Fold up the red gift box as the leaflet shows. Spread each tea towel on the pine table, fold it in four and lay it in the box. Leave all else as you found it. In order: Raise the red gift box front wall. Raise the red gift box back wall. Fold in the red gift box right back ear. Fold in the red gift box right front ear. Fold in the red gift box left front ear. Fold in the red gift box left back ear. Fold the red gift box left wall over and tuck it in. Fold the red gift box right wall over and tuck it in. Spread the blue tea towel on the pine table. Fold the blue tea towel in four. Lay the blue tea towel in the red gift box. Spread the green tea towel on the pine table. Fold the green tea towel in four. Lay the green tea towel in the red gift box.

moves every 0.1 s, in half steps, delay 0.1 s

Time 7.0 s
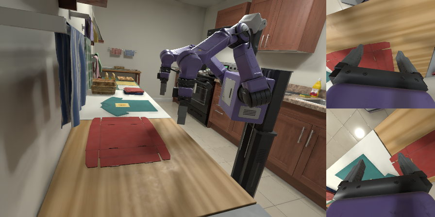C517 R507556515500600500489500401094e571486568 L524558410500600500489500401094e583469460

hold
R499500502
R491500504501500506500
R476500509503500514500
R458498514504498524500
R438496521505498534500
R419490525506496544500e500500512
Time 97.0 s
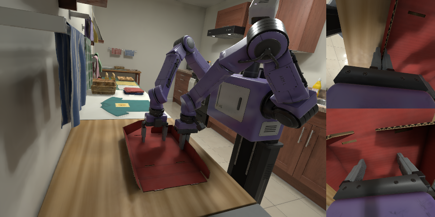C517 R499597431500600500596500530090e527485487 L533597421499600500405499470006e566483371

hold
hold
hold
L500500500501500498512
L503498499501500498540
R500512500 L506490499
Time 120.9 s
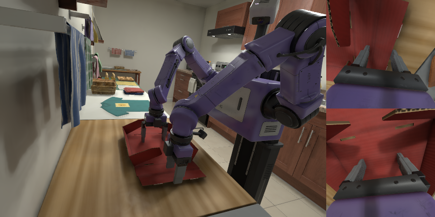C517 R499597431500600500596500530090e526486488 L519592370498600507530507405061e579478358

L492470516
L491472518
L493476519
L492484516
hold
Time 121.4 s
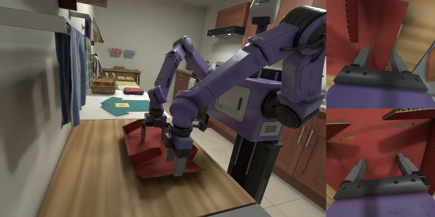C517 R499597431500600500596500530090e526486488 L518587372498600506530507405061e581476359

hold
hold
hold
L495498511
L493494515
L491494518
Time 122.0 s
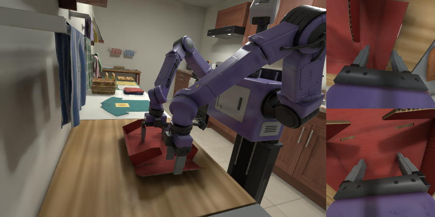C517 R499597431500600500596500530090e526486488 L518586372497600506530507405061e581476360

L493494519
L492496516503500499500
L495496511
L494498510
L494500510
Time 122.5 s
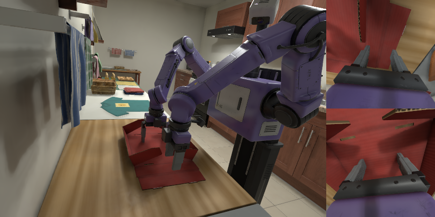C517 R499597431500600500596500530090e526486488 L517585376497600507530508405060e581476360

L494498510
L495498511
Le499502497
hold
hold
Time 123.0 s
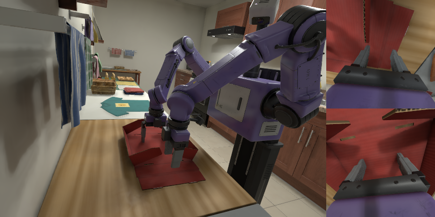C517 R499597431500600500596500530090e526486488 L516585378498600507530508405060e580476361

hold
hold
L499502490500498500500
L503506480
L506510468500496500500
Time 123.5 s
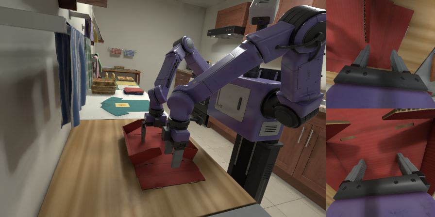C517 R499597431500600500596500530090e526486487 L516585376497600507531508405060e580476360

L509514463500494500500
L508522460500492500500
L507528462500492500500
L506534468500492500500
L503538476
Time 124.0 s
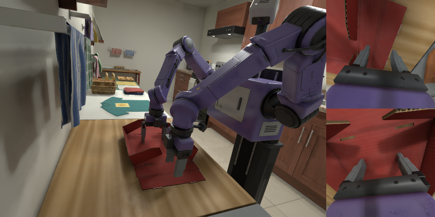C517 R499597431500600500596500530090e526486487 L518589369497600508535508407060e581477357

L502538485500494500500
L500536493
L498532499500496500500
L498528503
L496520507
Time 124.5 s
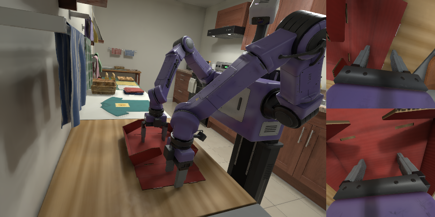C517 R499597431500600500596500530090e526486487 L519596367497600508538508408060e577480356

L495510509
L494504510
L494504513500500500500
L494504513
L495504511
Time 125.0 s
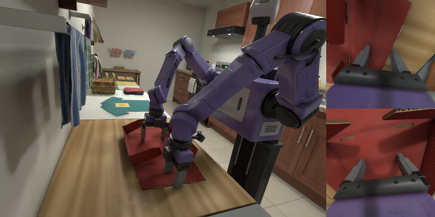C517 R499597431500600500596500530090e526486487 L518597369497600506538507408060e576480358

L495502509
L497500505
L497498505
L497494505
L497490505
L497486505
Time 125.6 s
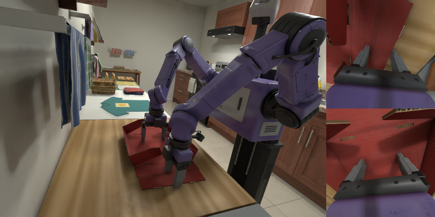C517 R499597431500600500596500530090e526486488 L518596369497600506538507408060e576480359

L497486505
L497486505503500499500
L496488507505500491500
L496490507508500484500
L496492507511500479500
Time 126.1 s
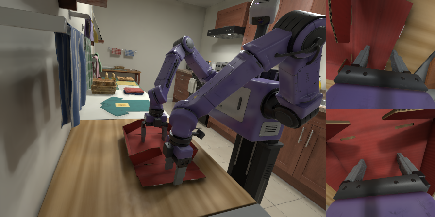C517 R499597431500600500596500530090e526486488 L518594370499600507538507408060e577480358

L494494506512502477500
L496496507513502475500
R500512500 L497498505512502477500
L497498505509506482500
L500500504505512489500
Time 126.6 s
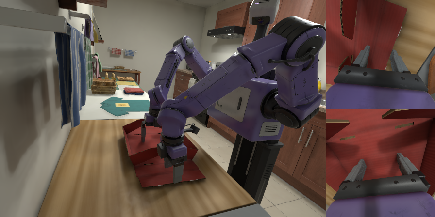C517 R499597432500600500596500529090e526486488 L518593371516598515538508408060e572485355

L501500503503516495500e494512491
L503502502501518498500
hold
hold
hold
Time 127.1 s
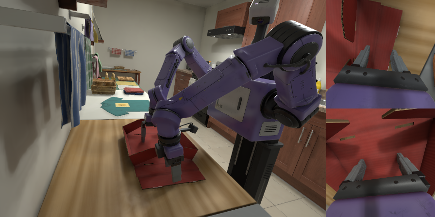C517 R499597432500600500596500529090e526486487 L518593371520597514529508405060e571487354

hold
hold
R498498499500498500495 L496498495502500501496
R497482498500498500489 L493496489501500503493
R490464494 L492494483502500504500
R484446488500500500494 L491494480501500506496
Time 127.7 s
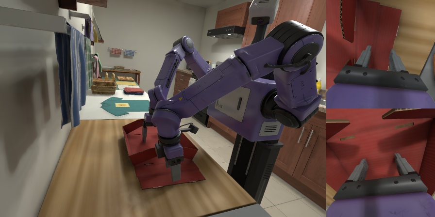C517 R499596431500600500595500530079e527485488 L518592370520597515528509405053e572487353

R477442481 L492494479503498507500
R466442475500500500495 L489494477502498508496
R454450467 L485496474504498509500
R445456459500500500494 L485496472504498509496
R440464456 L485496472504498509500
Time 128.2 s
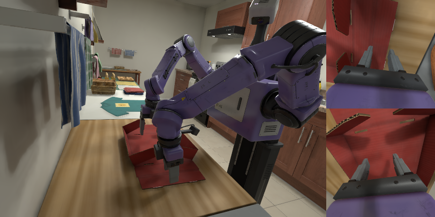C517 R492584427500600500595500530061e527485488 L515591365514598517529512405040e575487350

R437472454500500500494 L484498469504498509496
R436482456 L482498468504498509500
R436490456500500500494 L481500470504498509496
R438498459 L481502470503498511500
R443504463500500500495 L480502471503498511496
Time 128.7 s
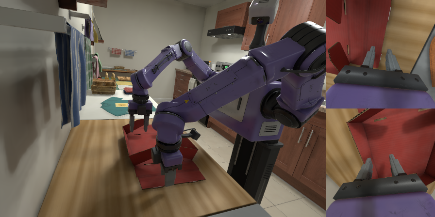C517 R479579418501600500595499530050e523494480 L512591359508598520529516406033e577489346

R451510470 L478502470503498511500
R458516477 L478504470504498509496
R472524485 L479506473504498509500
R485530493 L478506475504498509496
R494536499 L479506477504498509500
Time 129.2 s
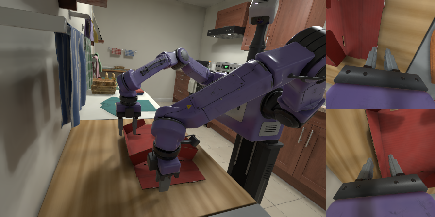C517 R470582412501600500595499530045e520503474 L508591353501598522529521407020e578492342

R500542500499500502496 L480506478504498509496
R500544500 L481510481502498508500
R500546500 L482510484502498508496
R500544500 L482510487502498508500
R502536501500500500491 L486510492
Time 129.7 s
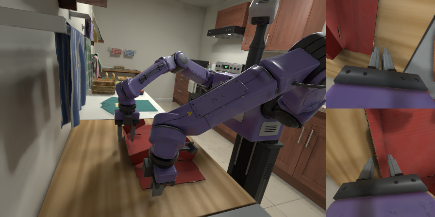C517 R470591412500600500595500530041e519507473 L503593349494597524529525408013e577495340

R503524502 L491508495
R505512503500500500492
R508504502
R510502504500500500492
R510500504
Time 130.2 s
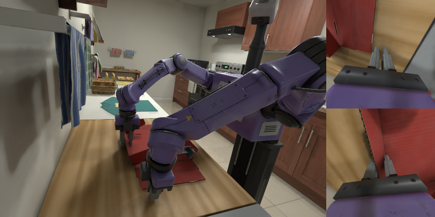C517 R471595412501600500595499530016e519507473 L502594348492597525529526408013e577496339

R508502502500500500492
R508500502
R508500502
R510500504
R510500504
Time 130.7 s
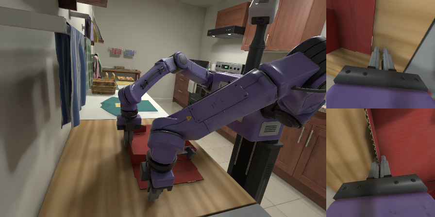C517 R473595413501600500595499530007e519506474 L502594348492597525529526408013e577496339

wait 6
R502500501 L502498501
hold
hold
hold
hold
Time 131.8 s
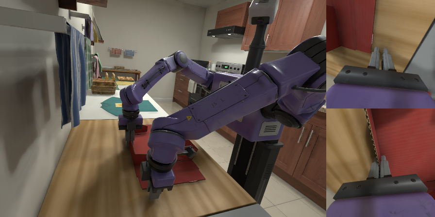C517 R474595413501600500595499530007e520505474 L502594348492597525529526408013e577496339

R500492500
R503484499
R503474499
R503470499
R502468501
R502472501
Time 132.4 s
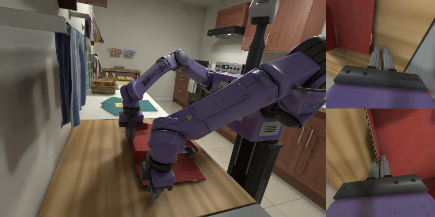C517 R474590413501600500595499530007e520502475 L502594348492597525529526408013e577496339

R500480500
hold
R500496500
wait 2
L499502506
L497504512
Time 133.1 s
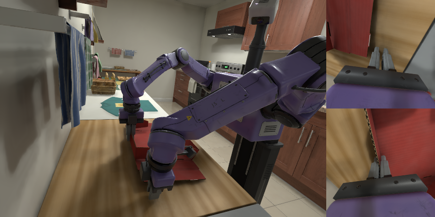C517 R474588413501600500595499530007e521501475 L502594348492597525529526408013e577496339

L496508518
L496508518
L496506518
L495502516
L495500516
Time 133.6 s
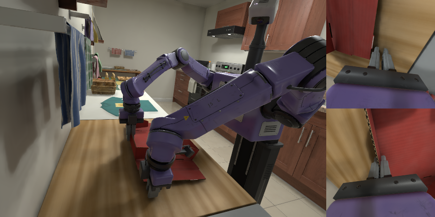C517 R474588413501600500595499530007e521501475 L501595351493597524529526408013e575496341

R500500500 L496500514
R500508500e495506504 L497500512e499504497
R499518497499500502500e494512501 L497498512502500501500e502504497
R498526499 L498498508
R499528497 L498496508
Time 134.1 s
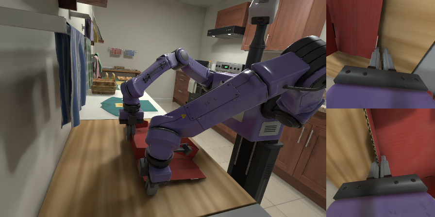C517 R474590414500600500595500530007e520502476 L501596354492597525529526408012e575496341

R501524498 L496494510502500501500
R501520498 L495492511503500502500
R499516497 L497490512506500501500
R500514496 L496490514508500502500
R500510496 L495484516508500502500
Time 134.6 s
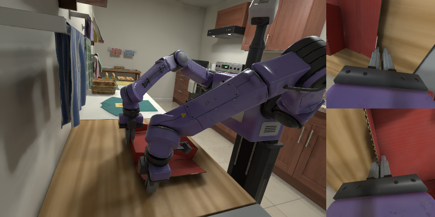C517 R474594414500600500595500530007e519505475 L500594355492596526529528408012e576496341

R502508497 L494480517508500502500
L495476520510500504500
L495474523510502504503
L493476526510502504500
L491476530508502502500
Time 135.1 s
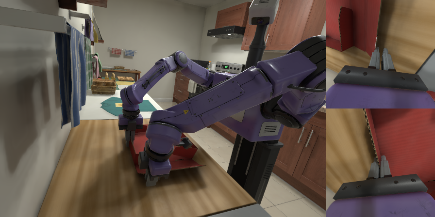C517 R474595414500600500595500530008e519505475 L499590358490594532529533410014e577495340

L490478531506502501500
L490480531506500501500
L494486525
L496492514503500499503
L499498506502502501503
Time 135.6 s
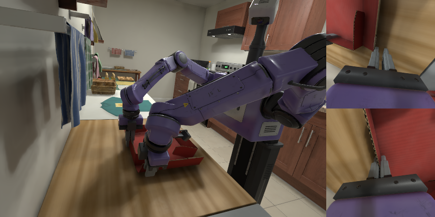C517 R474595414500600500595500530007e519505475 L498586363488593535528537412014e578494340

L500500504
hold
hold
hold
hold
L502498513503498499503
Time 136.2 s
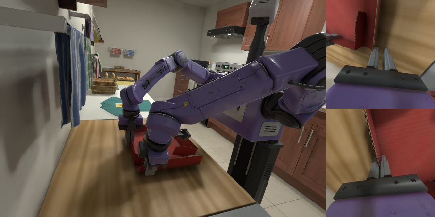C517 R474595414500600500595500530007e519505475 L498586363488593536528538412016e578494340

L501494524504496500507
L499492532506496501500
L495492535506498501503
L492492535
L491492534503500499503
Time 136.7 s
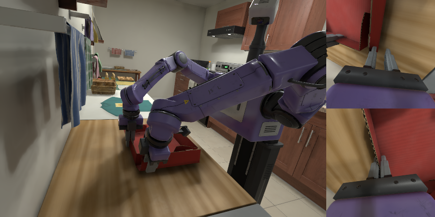C517 R474595414500600500595500530008e519505475 L497584368487592538529540413025e578493341

L492492532
L490492531502500501503
L491494530
L492496528500502500503
L492496528500502500500
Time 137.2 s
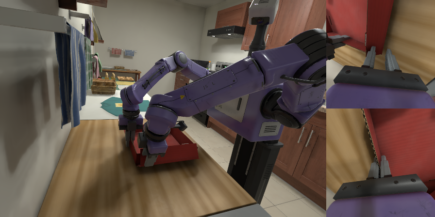C517 R474595414500600500595500530008e519505475 L495582373486591539530541414033e576492344

L491498525
L496500518
hold
hold
L501502503
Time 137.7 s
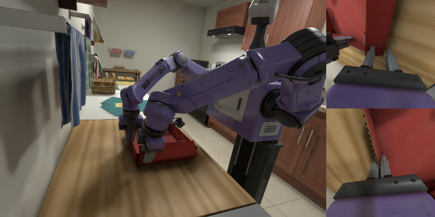C517 R474595414500600500595500530008e519505475 L494582376486591539529541414033e575492345

hold
hold
L501502510498500499503
L502502520498498499505
L501502529497498498500
L500504531497498498500
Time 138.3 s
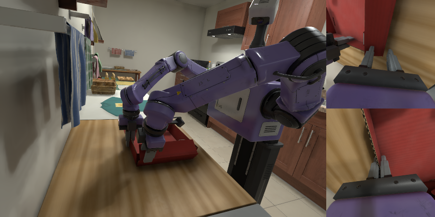C517 R474595414500600500595500531008e519505475 L494582379486592538531540414038e574491347

L499508528
L499510525497500498504
L498514522
L496516521
L497518520495502497500
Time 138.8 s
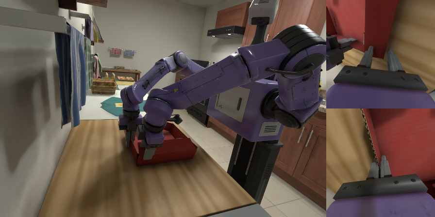C517 R474595414500600500595500531008e519505475 L493583383486592536532539413042e572490350

L498518515493502496500
L499520513490500496500
L498520511490500496500
L500522507489500495500
L501522503485502493497
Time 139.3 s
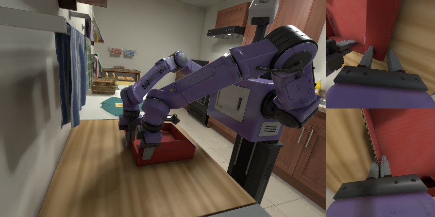C517 R474595414500600500595500531008e519505475 L492585386487594531532534412042e569489354

L502522501484502492500
L503522499484502492500
hold
hold
hold
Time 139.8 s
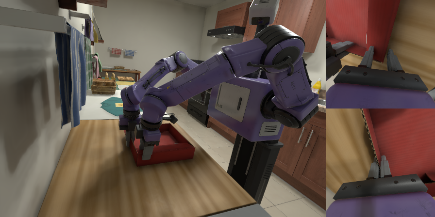C517 R474595414500600500595500530008e519505475 L492586387490597524533526409039e567488359

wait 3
R497502498500502500505
R497500498500502500518 L503514499
L504512498
R498494499 L504510498
R498480499
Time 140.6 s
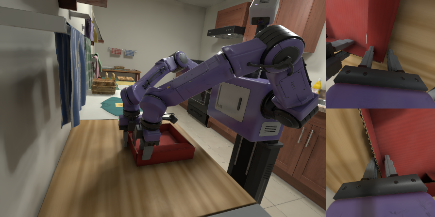C517 R474595413500600500595500530026e519505474 L492586387490597524533526409040e567488359

R500464500500500500503
R498452499
R500446500
R498444499
R503444502
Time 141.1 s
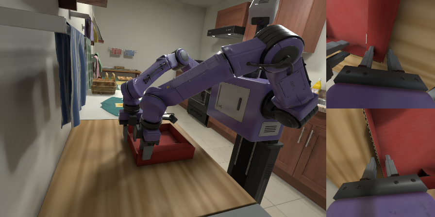C517 R474587413500600500596500530029e521500476 L492586387491597524533526409040e567488360

R526448511
R553454521501498498500
R578464529
R591474535
R596484538501498498500
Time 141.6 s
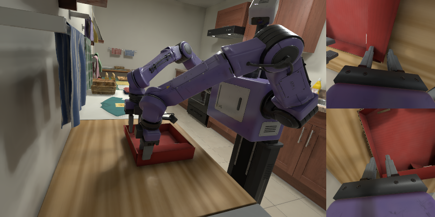C517 R482577417500600500595500530029e526488482 L492586387491597524533526409040e567488360

R600490540501498498503e535440545
R600496540501496498500 Le497504498
R600500540
R600504540
R600506540501498498500
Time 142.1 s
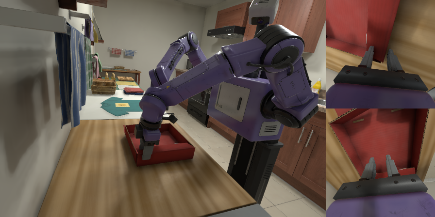C517 R503575425500600500595500532032e534477491 L492586387491597524533526409039e567489359

R600510540
R598514539501498498500
R595524537
R586532532501498498500
R561528523
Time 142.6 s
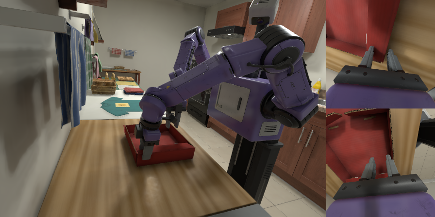C517 R523578433500600500594500533032e543470495 L492586387491597524533526409040e567489359

R532518513501498498500
hold
hold
hold
hold
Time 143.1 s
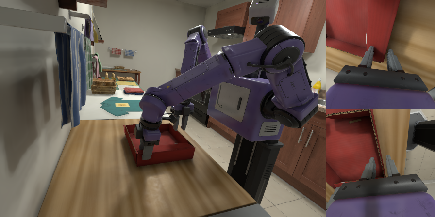C517 R528581435501600500594499534032e544469495 L492586387491597524533526409040e567489359

hold
hold
R498500499
R497500498
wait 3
R500518500
R500536500
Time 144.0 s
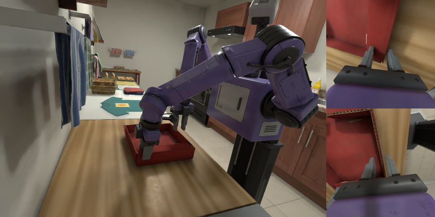C517 R528581435501600500594499534032e544470494 L492586387491597524533526409040e567489359

R500552500
R498556499500500500497
R498556499
R498552499
R498536499
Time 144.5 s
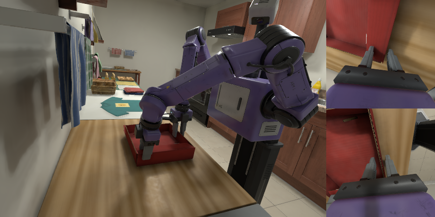C517 R528591435501600500594499534029e540473487 L492586387491597524533526409040e567489359

R500520500
hold
R500502500500500500491
hold
R498500499500500500490
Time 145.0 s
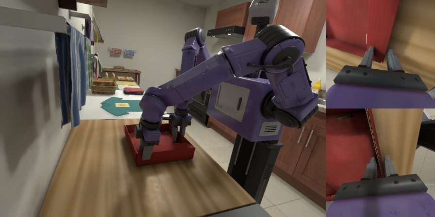C517 R528595435501600500594499534020e540474486 L492586387491597524533526409040e567489359

hold
hold
R498500499500500500490
hold
hold
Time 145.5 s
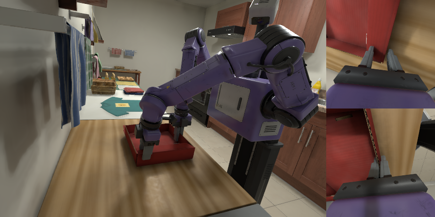C517 R528595435501600500594499534007e540474486 L492586386491597524533526409039e567489359

L503510499
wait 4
L504502498
L504496498
L505488496
L503484495
